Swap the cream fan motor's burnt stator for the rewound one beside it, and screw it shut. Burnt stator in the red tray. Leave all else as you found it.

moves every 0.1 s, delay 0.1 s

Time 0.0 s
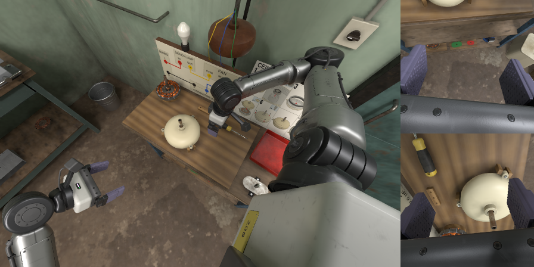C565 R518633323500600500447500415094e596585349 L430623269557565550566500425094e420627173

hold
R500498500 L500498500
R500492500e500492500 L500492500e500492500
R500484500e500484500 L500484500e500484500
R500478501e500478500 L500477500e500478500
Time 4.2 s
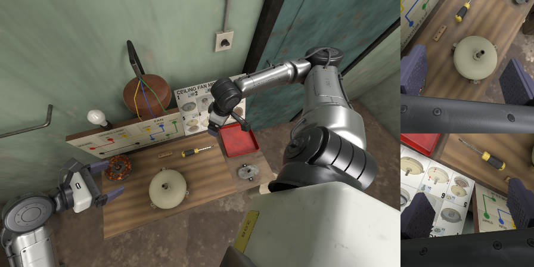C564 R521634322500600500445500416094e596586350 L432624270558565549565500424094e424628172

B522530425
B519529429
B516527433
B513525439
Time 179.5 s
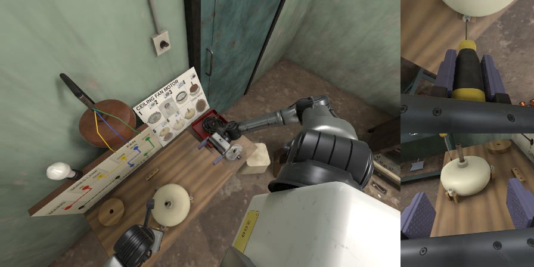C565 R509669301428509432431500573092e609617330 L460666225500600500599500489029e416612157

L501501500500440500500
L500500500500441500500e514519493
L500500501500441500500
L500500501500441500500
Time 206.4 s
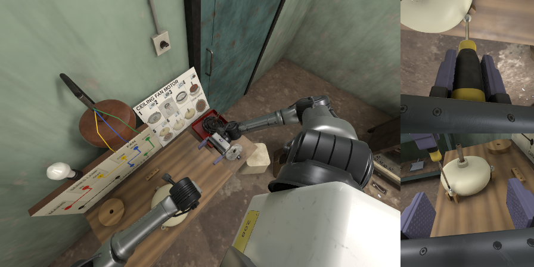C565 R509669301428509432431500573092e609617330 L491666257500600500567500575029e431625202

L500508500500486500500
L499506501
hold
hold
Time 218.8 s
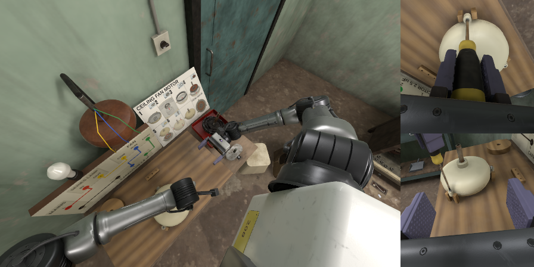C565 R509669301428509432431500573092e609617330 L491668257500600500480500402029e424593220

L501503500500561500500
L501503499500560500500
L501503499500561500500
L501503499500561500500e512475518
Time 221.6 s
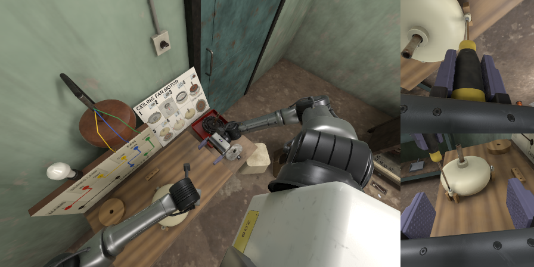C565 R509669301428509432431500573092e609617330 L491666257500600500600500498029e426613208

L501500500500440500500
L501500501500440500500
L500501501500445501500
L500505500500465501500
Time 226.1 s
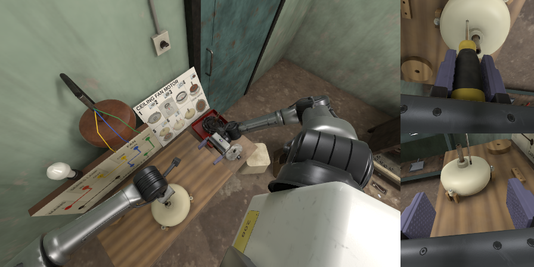C565 R509669301428509432431500573092e609617330 L466655263500600499579500439029e414586206

L461501510500448500500e495505484
L466504510500448501500e498508489
L477511507500448501500e500514490
L488518503500447500500e503520493
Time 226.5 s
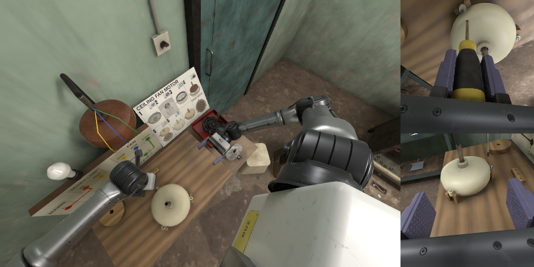C565 R509669301428509432431500573092e609617330 L450657267500600500599500511029e412589198

L496518501500447500500
L500515501500451501500
L501509501500469501500
L501503500500488500500
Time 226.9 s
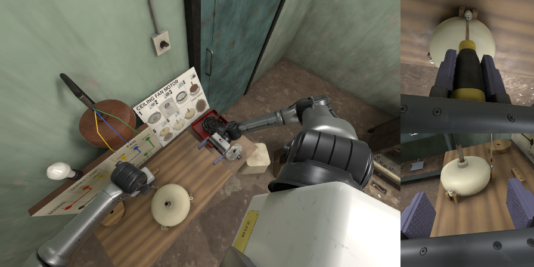C565 R509669301428509432431500573092e609617330 L448663268500600500567500574029e414598196

hold
hold
L500504500
L500508500
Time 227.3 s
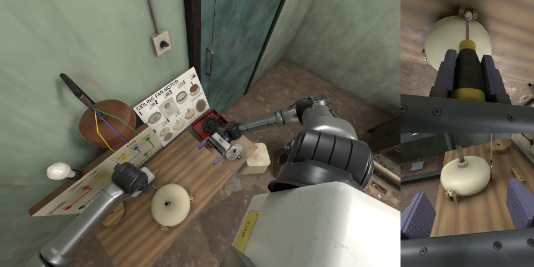C565 R509669301428509432431500573092e609617330 L448664268500600500564500577029e414599196

L500510500
L500509500
L500506500
hold
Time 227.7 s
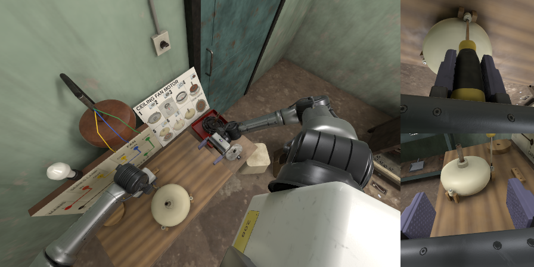C565 R509669301428509432431500573092e609617330 L448667268500600500564500577029e415601196

hold
L500503499500508501500
L500503499500518501500
L500503499500534500500
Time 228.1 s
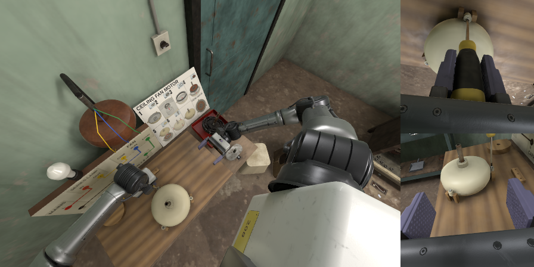C565 R509669301428509432431500573092e609617330 L448667268500600500570500572029e415601196

L500503499500548500500
L500503499500555501500e497484507
L500503499500557501500
L500503499500558501500
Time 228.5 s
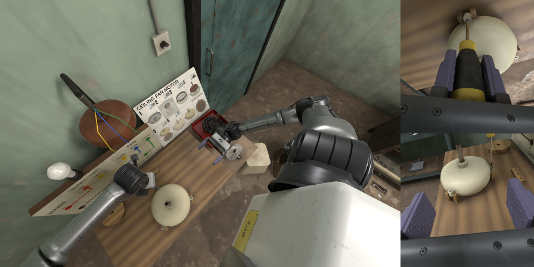C565 R509669301428509432431500573092e609617330 L448667268500600500599500512029e414596198

L499503499500557500500
L499503500500557500500
L500503500500557501500
L500503500500557501500e500486509
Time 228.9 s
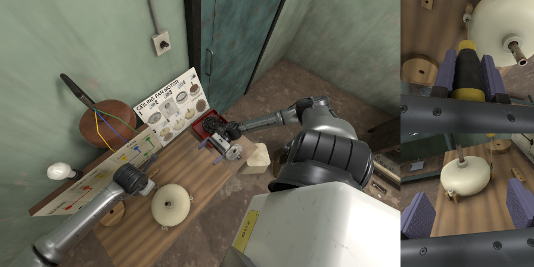C565 R509669301428509432431500573092e609618330 L448667268501600500576500436029e413591200

L500503500500557501500
L500503500500557500500
L500503500500557501500
L500503500500558501500
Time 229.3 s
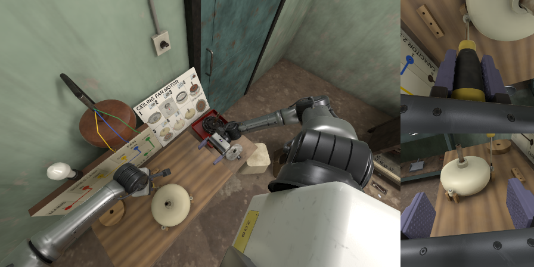C565 R509669301428509432431500573092e609617330 L448667268500600500505500400029e413585203

L500503500500557500500
L500503500500557500500e502490508
L501503500500557501500
L501503500500557501500
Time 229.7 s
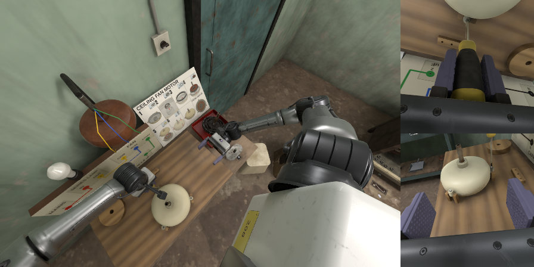C565 R509669301428509432431500573092e609617330 L448667269501600500431500428029e413581206

L501503500500557501500
L500503499500557500500
L500502499500554500500
L500499499500535501500e501491504
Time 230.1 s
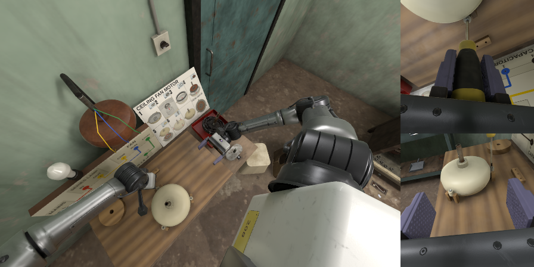C565 R509669301428509432431500573092e609617330 L448667269501600500400501501029e414577208

L501495499500510501500
L500494500500479500500
L499496501500454500500
L499500500500443500500
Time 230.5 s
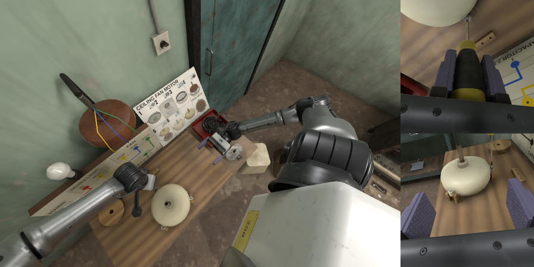C565 R509668301428509432431500573092e609617330 L448665269500600500400500500029e414575209

L500500499500441500500e499508496
L500500499500440500500
L499500500500440500500
L499500500500440500500
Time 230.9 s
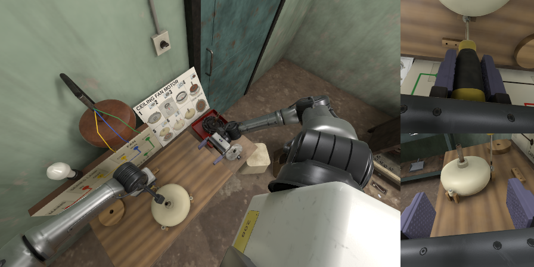C565 R509669301428509432431500573092e609617330 L448665268500600500435500424029e413578207

L500500499501440500500e499508495
L500500499501440500500
L500500499500441500500
L501500499500440499500
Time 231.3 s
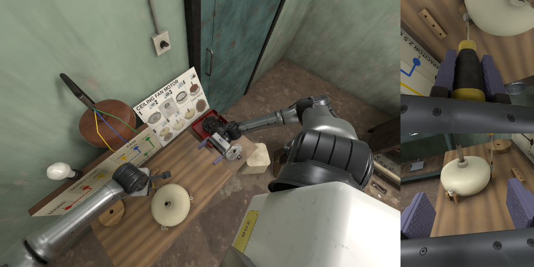C565 R509669301428509432431500573092e609617330 L447665268500600500516500401029e412582204

L501500500500440500500
L500500500500440500500
L500500500500440500500e501512495
L501500499500441500500
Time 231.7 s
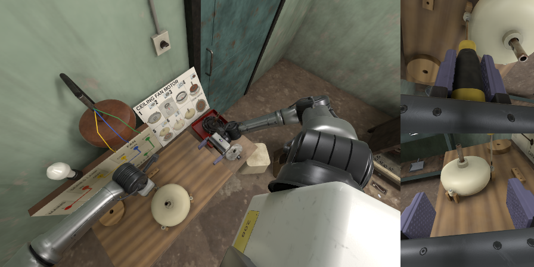C565 R509669301428509432431500573092e609617330 L448665268500600500586500449029e412588201

L501500500500441500500
L501500500500440500500
L500500500500440500500e502512495
L500500501500441501500
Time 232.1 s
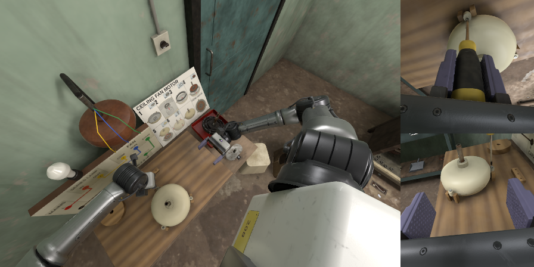C565 R509669301428509432431500573092e609617330 L448665268500600500595500533029e413594198

L501500501500440500500
L501500501500440500500
L501501500500444500500
L500504500500465500500
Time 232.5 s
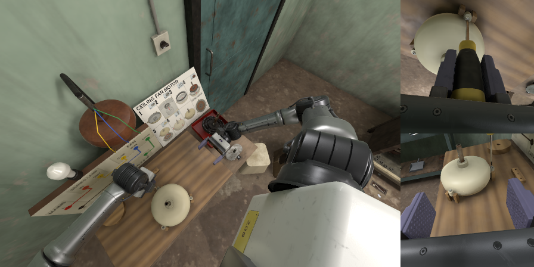C565 R509669301428509432431500573092e609617330 L448666268500600500536500593029e414600196

L500507500500486500500
L499506500
L500503500
hold
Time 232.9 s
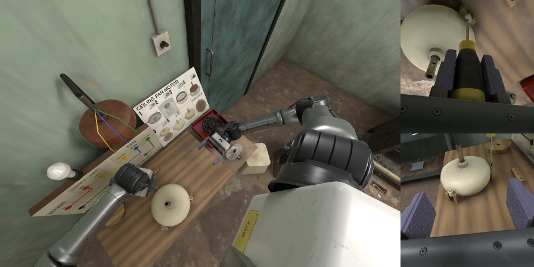C564 R508670301427509433432500574092e609619329 L447669269500600500517500599029e413605196

hold
L500503499500525500500e497491503
L500503499500549500500
L500503499500560501500
L500503499500560501500
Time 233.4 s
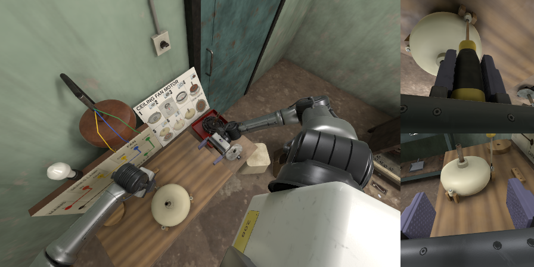C565 R509669301428509432431500573092e609618330 L448667268501600500547500588029e415601196

L500503499500560501500
L500503499500561500500e497484507
L499503499500561500500
L499503499500561500500
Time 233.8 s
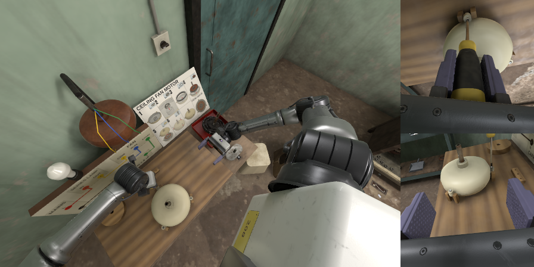C565 R509669301428509432431500573092e609617330 L448667268500600500594500533029e413594199

L500503499500561501500
L500503499500561501500e500485509
L500503499500561500500
L499503500500561500500
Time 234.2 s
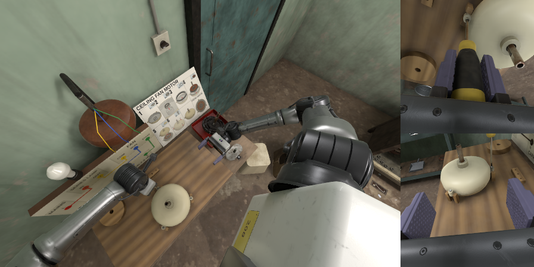C565 R509668301428509432431500573092e609617330 L448667268500600500580500440029e413588202

L500503500500561501500
L500503500500561501500
L500503500500561501500
L500503500500562500500e502488509
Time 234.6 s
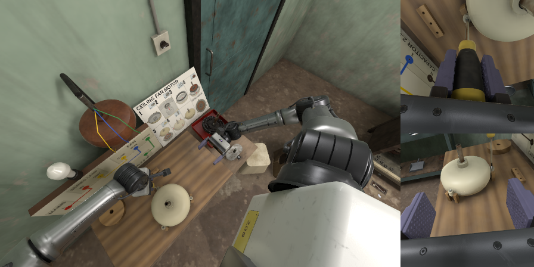C565 R509669301428509432431500573092e609617330 L448667268500600500506500400029e413583205

L500503500500561500500
L500503500500561501500
L501503500500561501500
L501503500500561501500
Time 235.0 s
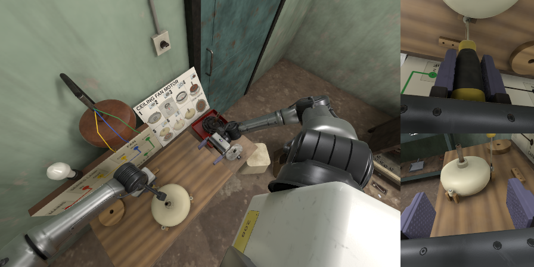C565 R509669301428509432431500573092e609617330 L448667268500600500427500432029e413578207

L500503500500561500500
L500502499500557500500e503492507
L500498499500537500500
L500494500500511501500
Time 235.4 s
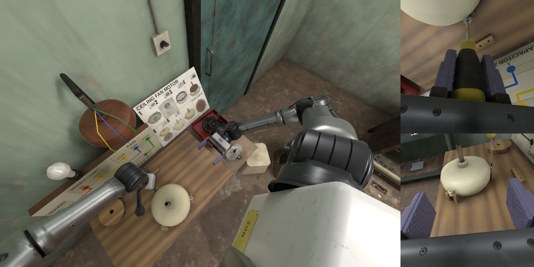C565 R509669301428509432431500573092e609617330 L448667269500600500401500510029e414575210

L500494500500478500500
L500497500500454500500
L500500499500443500500e498507495
L499500500500440500500
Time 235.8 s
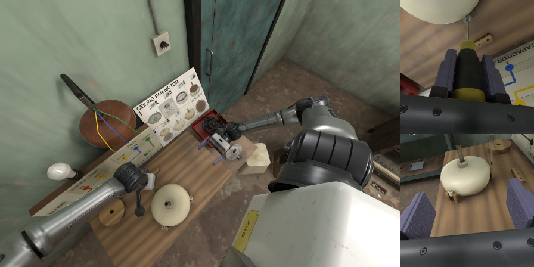C564 R508671301427509433432500574092e608619328 L447668269500600500400500491029e412577210

L499499500500440500500
L499499499500440500500e498507494
L500500499500440500500
L500500500500440500500
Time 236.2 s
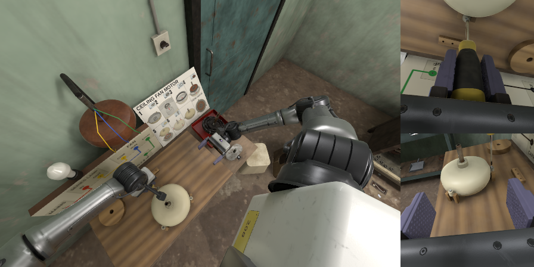C565 R509669301428509432431500573092e609617330 L448666268500600500444500417029e413578207

L500500500501440500500
L500500499501440500500e499508495
L500500499500440500500
L501500500500441500500
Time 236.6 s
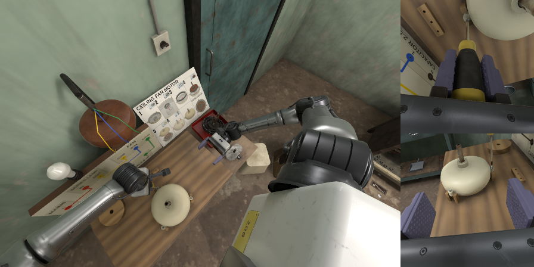C565 R509669301428509432431500573092e609618330 L448666268500600500527500404029e412582204

L501500500500441500500
L501500499500440500500
L500500499500440500500
L501500500500440500500e501512495
